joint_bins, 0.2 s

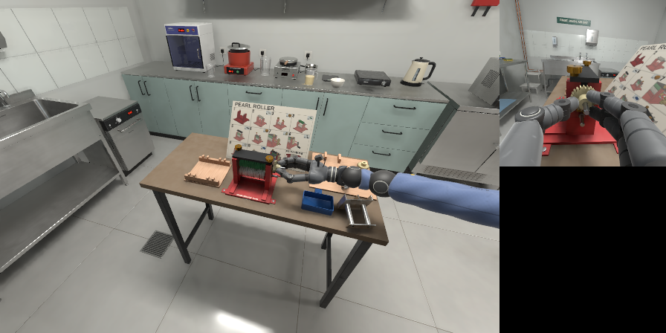R joints 69 62 -93 111 2 21 158, 773 -110 128, 32 94 -14, 95 -32 1, 13, tips 0 -18 175, 15 15 177, -15 20 178. Torso joints 682. Base. Head 2 39. Camera 141 -4 649, 77 3 -63, 4 -100 -1

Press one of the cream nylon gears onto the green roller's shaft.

129 130 128 128 125 131 129 33 128 125 128 128 131 128 128 131 128 128 128 128 128 128 128
